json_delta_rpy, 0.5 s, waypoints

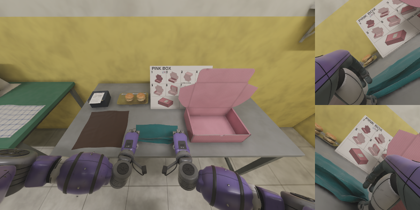R 423 -100 29, 55 -2 -84, 84 -2 55, 27, tips 15 26 124, 21 67 125, 4 68 125, -13 68 122. L 427 113 29, 55 -1 -84, -83 3 -55, 26, tips 15 -26 125, 21 -67 125, 4 -68 125, -12 -68 122. Base. Head 0 45. Camera 138 0 581, 71 0 -71, 0 -100 0

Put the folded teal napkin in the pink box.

{"right": {"position": {"x": -27.6, "y": 1.1, "z": 23.5}, "rotation": {"roll": 0.5, "pitch": 5.5, "yaw": 0.0}, "grip": 0.50, "thumb": {"thumb_x": -0.3, "thumb_y": -12.4, "thumb_z": 0.3}, "index": {"index_x": 0.1, "index_y": 14.0, "index_z": -0.1}, "middle": {"middle_x": 0.0, "middle_y": 13.3, "middle_z": 0.1}, "ring": {"ring_x": 0.0, "ring_y": 13.0, "ring_z": 0.1}}, "left": {"position": {"x": -26.7, "y": 0.2, "z": 23.4}, "rotation": {"roll": 0.5, "pitch": 5.6, "yaw": 0.0}, "grip": 0.50, "thumb": {"thumb_x": -0.1, "thumb_y": 12.9, "thumb_z": -0.2}, "index": {"index_x": 0.1, "index_y": -14.0, "index_z": -0.1}, "middle": {"middle_x": 0.0, "middle_y": -12.6, "middle_z": 0.1}, "ring": {"ring_x": 0.0, "ring_y": -13.8, "ring_z": 0.0}}, "base": {"forward": 0.2, "left": 0.0, "turn_left": 0.0}}
